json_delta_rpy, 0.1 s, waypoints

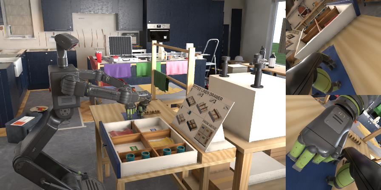R 565 15 16, 0 2 -100, 12 99 2, 39, tips 15 20 125, 23 74 126, 7 73 125, -10 40 66, -21 39 59. L 473 29 15, 0 -2 -100, 11 99 -2, 39, tips 16 -20 124, 24 -73 126, 6 -73 126, -10 -40 66, -22 -39 59. Base. Camera -106 -1676 717, 36 89 -28, 93 -38 0

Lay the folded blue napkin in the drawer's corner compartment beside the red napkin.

{"right": {"position": {"x": -0.3, "y": -0.6, "z": -3.3}, "rotation": {"roll": 0.0, "pitch": -0.3, "yaw": 0.1}, "grip": 0.33, "thumb": {"thumb_x": -0.9, "thumb_y": 6.0, "thumb_z": 0.0}, "index": {"index_x": 0.0, "index_y": -6.0, "index_z": 0.0}, "middle": {"middle_x": 0.0, "middle_y": -5.0, "middle_z": 0.0}, "ring": {"ring_x": 0.0, "ring_y": 0.0, "ring_z": 0.2}, "little": {"little_x": 0.5, "little_y": 0.3, "little_z": -0.9}}, "left": {"position": {"x": -0.1, "y": 0.5, "z": -3.0}, "rotation": {"roll": -0.1, "pitch": 0.1, "yaw": 0.0}, "grip": 0.33, "thumb": {"thumb_x": -1.0, "thumb_y": -5.1, "thumb_z": 0.0}, "index": {"index_x": 0.0, "index_y": 6.0, "index_z": 0.0}, "middle": {"middle_x": 0.0, "middle_y": 6.0, "middle_z": 0.0}, "ring": {"ring_x": -0.1, "ring_y": -0.3, "ring_z": 0.0}, "little": {"little_x": 0.2, "little_y": -0.1, "little_z": 0.0}}, "base": {"forward": 0.1, "left": 0.0, "turn_left": 0.0}}
